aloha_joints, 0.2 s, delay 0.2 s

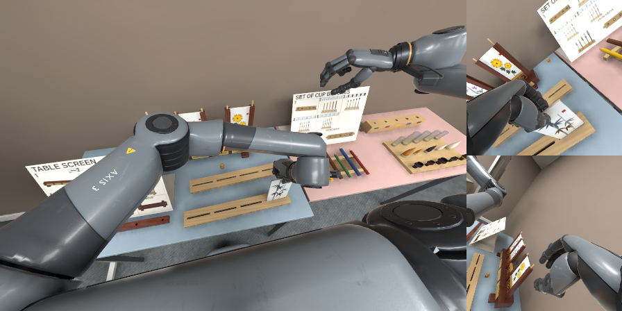R joints 35 115 -59 92 7 66 77, 500 -401 452, 24 43 -87, 44 75 49, 31, tips 17 23 124, 26 70 124, 6 70 124, -13 40 67. L joints 88 -8 -86 74 -126 84 -75, 343 -260 179, -12 0 -99, -99 -1 12, 0, tips 16 -41 123, 24 -56 124, 6 -56 125, -13 -41 62. Torso joints 758. Base. Head -12 55. Camera 121 -16 722, 56 -12 -82, -21 -98 0
[1.540, -0.147, -1.494, 1.288, -2.192, 1.470, -1.310, 0.00, 0.016, -0.041, 0.123, 0.024, -0.056, 0.124, 0.006, -0.056, 0.125, -0.013, -0.041, 0.062, 0.619, 2.000, -1.037, 1.613, 0.121, 1.146, 1.337, 0.32, 0.017, 0.023, 0.124, 0.026, 0.070, 0.124, 0.006, 0.070, 0.124, -0.013, 0.040, 0.067, 0.758, 0.000, 0.000, 0.000, -0.208, 0.960]

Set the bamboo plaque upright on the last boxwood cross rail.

[1.579, -0.115, -1.437, 1.326, -2.163, 1.516, -1.330, 0.00, 0.022, -0.074, 0.106, 0.023, -0.040, 0.117, 0.006, -0.039, 0.115, -0.013, -0.041, 0.058, 0.619, 2.000, -1.038, 1.613, 0.122, 1.145, 1.335, 0.32, 0.017, 0.023, 0.124, 0.026, 0.071, 0.124, 0.006, 0.070, 0.124, -0.013, 0.040, 0.067, 0.759, 0.000, 0.000, 0.000, -0.209, 0.960]
